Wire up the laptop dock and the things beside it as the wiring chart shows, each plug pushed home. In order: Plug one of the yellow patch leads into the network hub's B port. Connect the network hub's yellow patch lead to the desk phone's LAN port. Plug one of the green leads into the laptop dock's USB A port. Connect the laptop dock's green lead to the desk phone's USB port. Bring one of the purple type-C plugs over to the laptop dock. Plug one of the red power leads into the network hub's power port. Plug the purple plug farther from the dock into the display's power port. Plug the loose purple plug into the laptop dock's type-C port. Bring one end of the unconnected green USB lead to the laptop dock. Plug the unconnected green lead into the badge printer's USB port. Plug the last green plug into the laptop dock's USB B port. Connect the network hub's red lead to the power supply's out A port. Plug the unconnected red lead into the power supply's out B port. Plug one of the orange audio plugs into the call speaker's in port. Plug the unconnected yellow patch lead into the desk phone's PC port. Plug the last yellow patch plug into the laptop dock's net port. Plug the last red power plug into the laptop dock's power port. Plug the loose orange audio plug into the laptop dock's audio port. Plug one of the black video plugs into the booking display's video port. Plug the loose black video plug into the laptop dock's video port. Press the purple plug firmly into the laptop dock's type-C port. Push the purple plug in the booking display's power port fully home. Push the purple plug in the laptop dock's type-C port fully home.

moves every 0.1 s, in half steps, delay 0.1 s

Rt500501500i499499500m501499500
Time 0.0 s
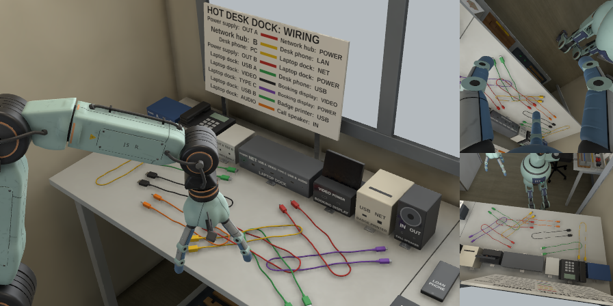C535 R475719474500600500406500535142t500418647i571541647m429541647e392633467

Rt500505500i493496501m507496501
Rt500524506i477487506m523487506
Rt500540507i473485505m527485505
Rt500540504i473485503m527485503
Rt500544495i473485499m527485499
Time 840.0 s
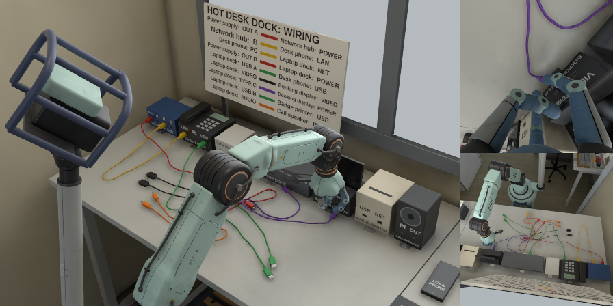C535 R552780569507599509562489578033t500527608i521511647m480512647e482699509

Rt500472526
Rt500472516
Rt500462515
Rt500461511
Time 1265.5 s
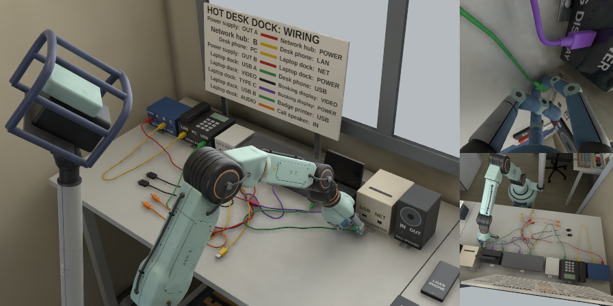C535 R567789557545588513585453524025t500528602i513513649m486507647e478693503

R487496482500502500500
R485498479500504500500
R486500480500504500500
R489502481500506500500
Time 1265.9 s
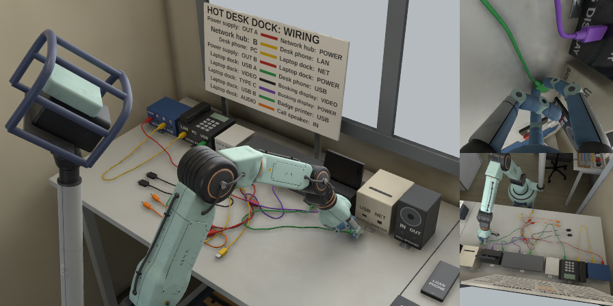C535 R564788553545589512585453523025t500528602i512515649m486506647e475690501

R490504483
R491502484500504500500
hold
hold
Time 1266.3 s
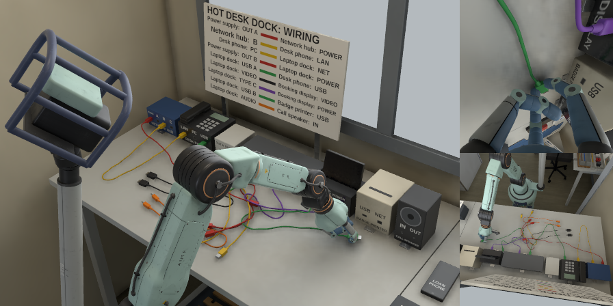C535 R562789549545588511586453520026t500528602i512516648m486506647e473689499

hold
hold
Ri488495494m497502500
Ri500499500m491506500
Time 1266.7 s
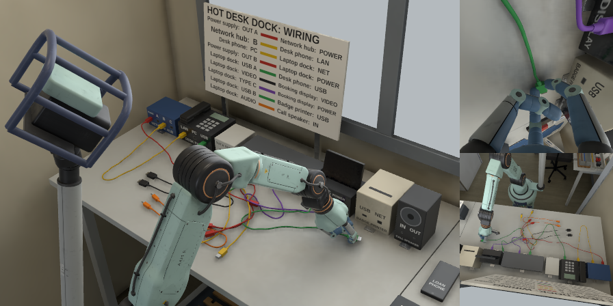C535 R562789549545588511586453520026t500528602i511518648m487504647e473689499

Ri502498501m489510500
Ri504499502m491511499
Rm497506499
Ri504498499m504499500
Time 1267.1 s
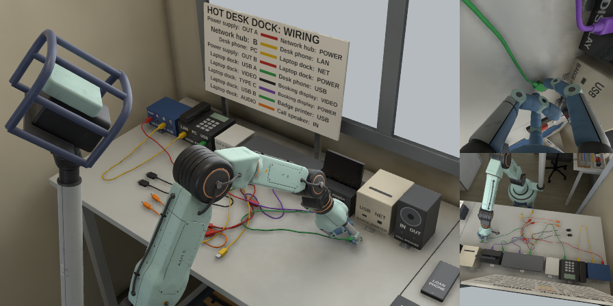C535 R562789549545589511586453520035t500528602i512516649m475514646e473689499

Ri504496498m507496500
Ri504496498
hold
Ri502499499
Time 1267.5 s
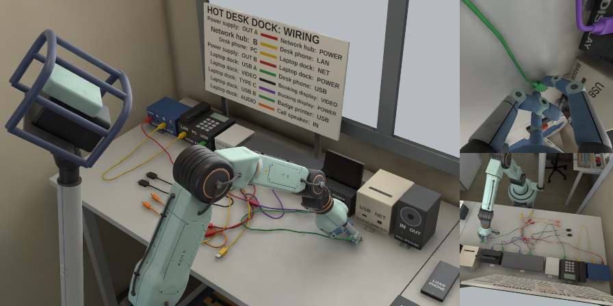C535 R562789549545589511586453520031t500528602i516512647m481511646e473689499

hold
hold
R502488499
R506478499498500504500
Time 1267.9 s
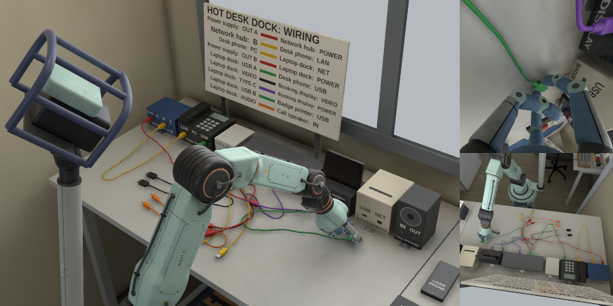C535 R562789549545589511586454520031t500528602i517511646m481511646e473689499

R511476498494500522500
R514482501489500541500
R514488504489500548500
R511492503490500543500
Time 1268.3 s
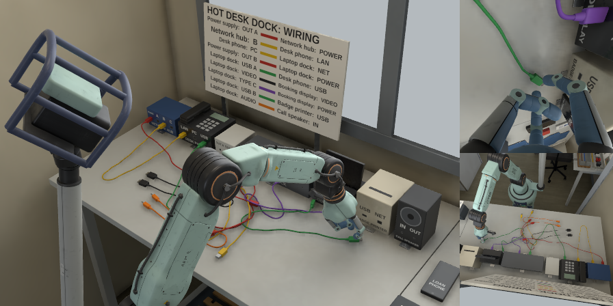C535 R564784549526596506594473522031t500528602i518511646m481511646e478691501

R508492502492498530500
R507492500496498516500
R503496501500500507500
hold
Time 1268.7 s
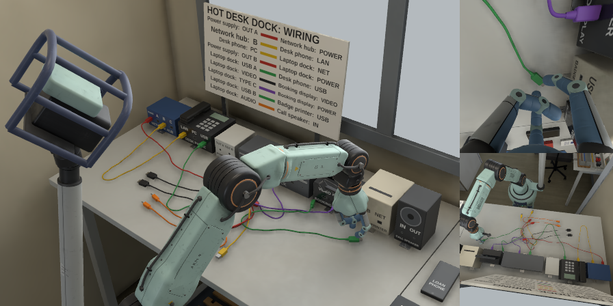C535 R565782549507600502597493524031t500528602i518511646m481511646e488700504

R502500499
hold
hold
hold
R503500501500510500500
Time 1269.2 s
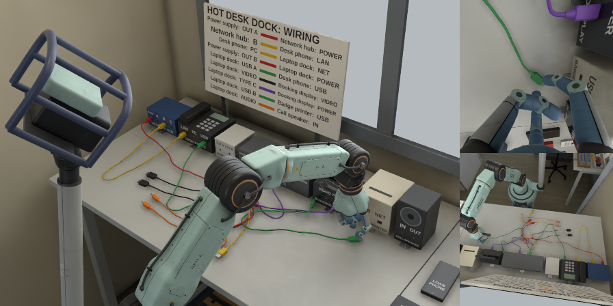C535 R565782549507600502597493524031t500528602i518511646m481511646e488701504

R505500501500520500500
R505500501499530498500
R504500500499536498500
R504500500500530500500
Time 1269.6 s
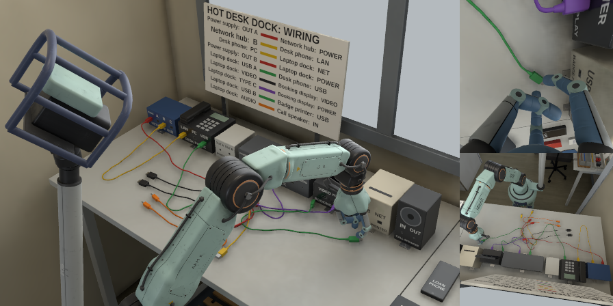C535 R566782549507600501599493510031t500528602i518511646m481511646e489701505

R504500500500518500500
R502500499500508500500
hold
hold
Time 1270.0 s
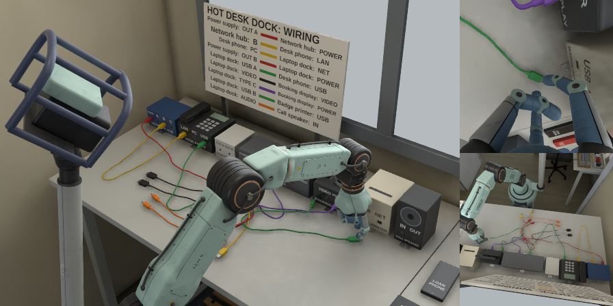C535 R567782549507600499600493494031t500528602i518511646m481511646e489702505

hold
hold
hold
R500502500
R497504502499500503500
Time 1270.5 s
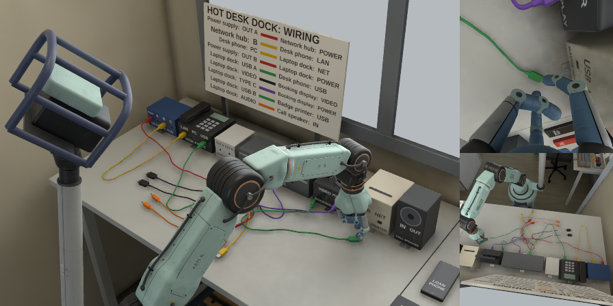C535 R566782549507600499600493494031t500528602i518511646m481511646e489702505

R494506501
R494506501501502502500
R494506501502502503500
R493508500500500504500
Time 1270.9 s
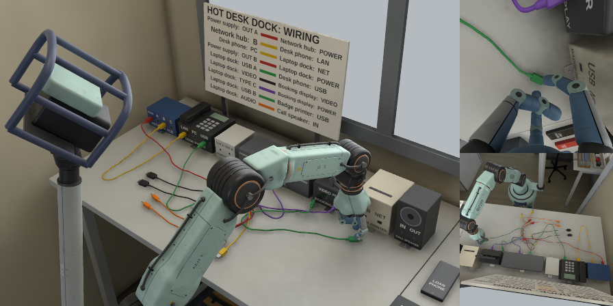C535 R565783549505600500600495493031t500528602i518511646m481511646e490702506

R493508500
R494508501499500503500
R494506501
R496508500499502503500
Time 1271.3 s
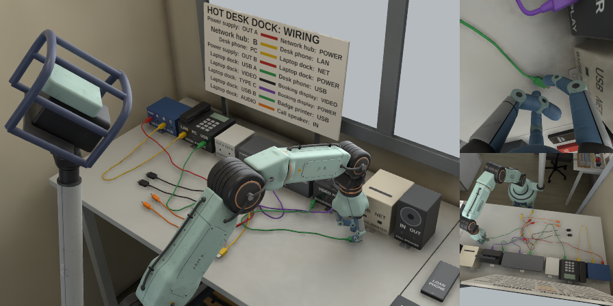C535 R564785550503600499600497493031t500528602i518511646m481511646e490703506

R496508500
R497510499501500502500
R498510501
R500510500
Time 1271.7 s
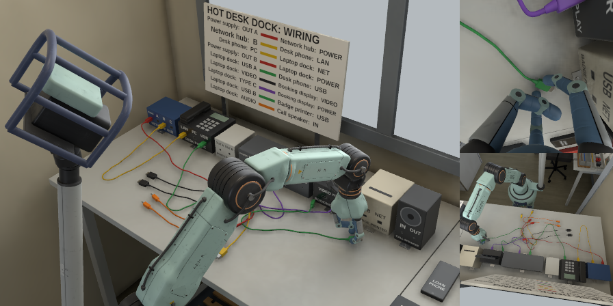C535 R563787549502600500600498493031t500528602i518511646m481511646e490703506

R500512500
R500512500
R500510500
R500500500i501499501m501500501
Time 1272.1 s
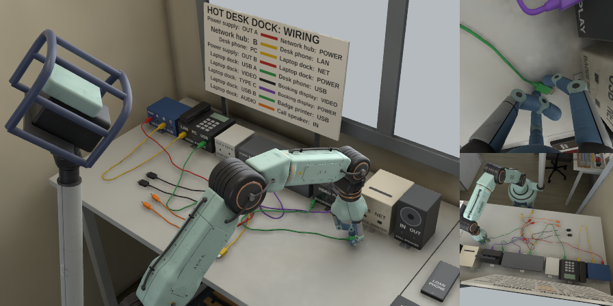C535 R563789550502600500600498493030t500528602i517511646m481510646e490704506

Ri502499501
Ri502499501
hold
Ri500501500
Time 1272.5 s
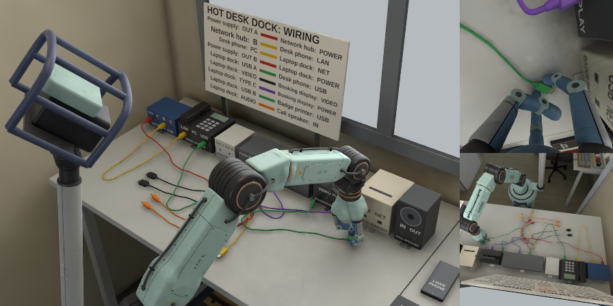C535 R563789550502600500600498493030t500528602i519510647m482510647e490704506

Ri499501500
Ri499502500
R500500500i498502499m500501499
hold
R500498500i500500499
Ri501499500m499500500
hold
Ri501499501
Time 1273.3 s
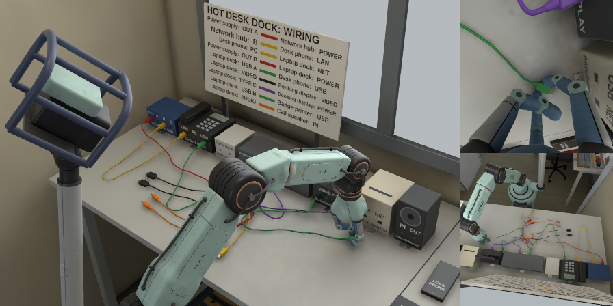C535 R563789550502600500600498493030t500528602i517511646m482511646e490703506

hold
Ri492495500m508495500
Ri492495500
Rm507496500
Ri492496499m509496499
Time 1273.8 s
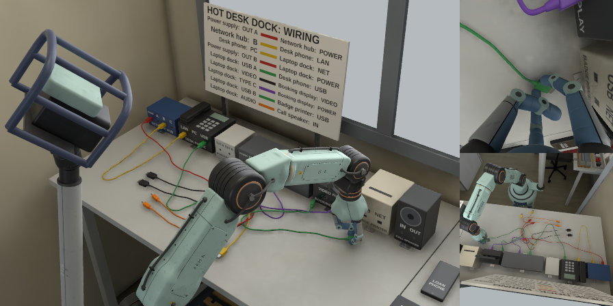C535 R563788550502600500600498493025t500528602i515507648m485508647e490703506

Ri488495497m513495498
Ri484495494m516494495
Ri481495491m519494492
Ri478496488m521495488
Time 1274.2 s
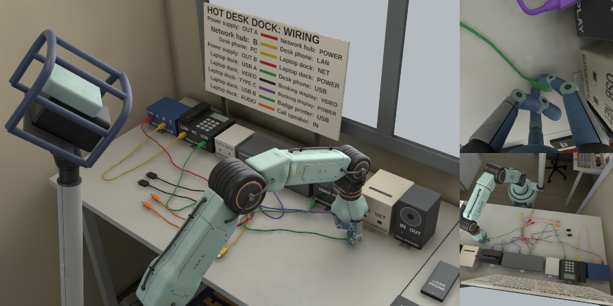C535 R563788549502600500600498493022t500528602i514505649m486505649e490703506

Ri478499488m521497489
hold
hold
R497498499500496500500
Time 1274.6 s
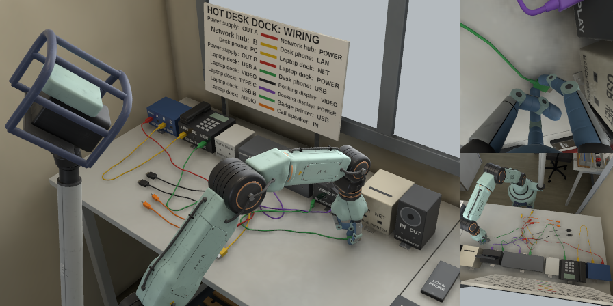C535 R563788550502600500600498493022t500528602i514505647m487505648e490703506

R496494498500490500500
R496490498500486500500
R496488498500486500500
R496486498500486500500
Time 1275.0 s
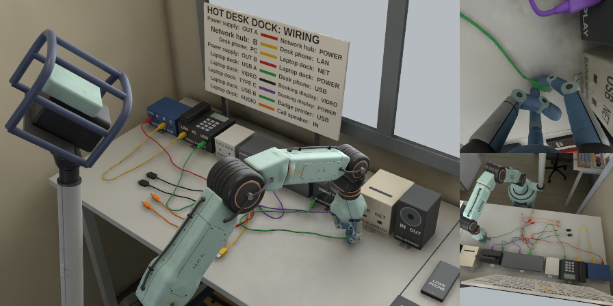C535 R562787549502600500600498501022t500528602i513505647m486505648e490703506

R496488498500484500500
R497490499500482500500
R498490501502482499500
R501492502502482499500
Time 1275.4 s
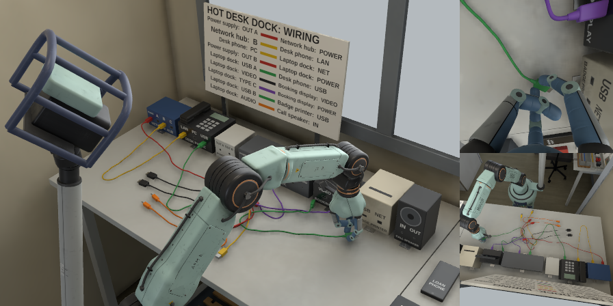C535 R561784549502600500599498513022t500528602i513505647m486505648e488701505

R501492502500480500500
R502494503500480500500
R503496505500480500500
R505496504500480500500
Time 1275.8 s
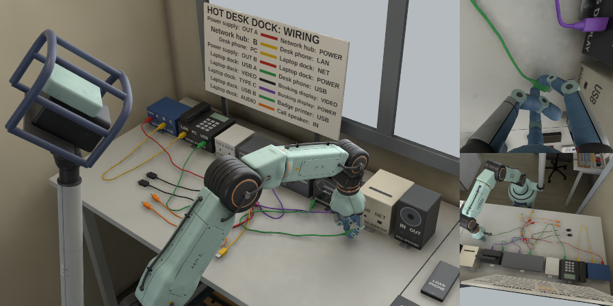C535 R562783549502600501596498528022t500528602i513505647m486505648e488701505

R505496504499478498500
R505496501501476497500
R505498501502476499500
R505496501500476500500
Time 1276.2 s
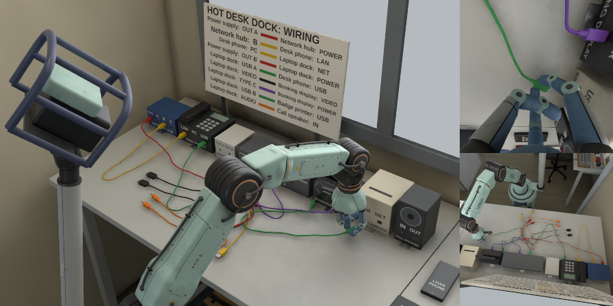C535 R563782550503600502590497544022t500528602i513506647m486505648e489701505

R507496500499478498500
R507496500501478497500
R508496502501478497500
R510496506500480500500
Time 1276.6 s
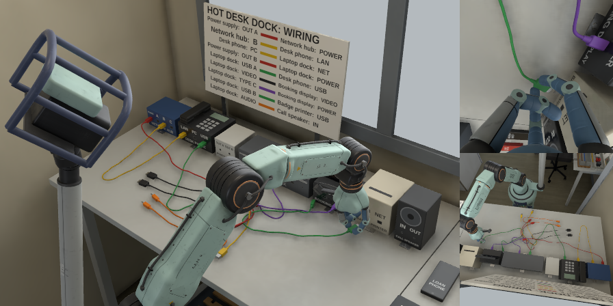C535 R564781550504600503581495559022t500528602i513506647m486505648e489702505

R511498507500482500500
R513498511502484499500
R513498514502486499500
R514500515500490500500
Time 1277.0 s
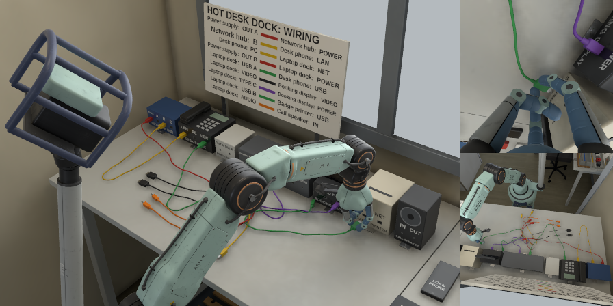C535 R567780552504600504572495569022t500528602i513506647m486504648e491704506

R515500517501492502500
R513502518503492501500
R512502516502494499500
R506500510
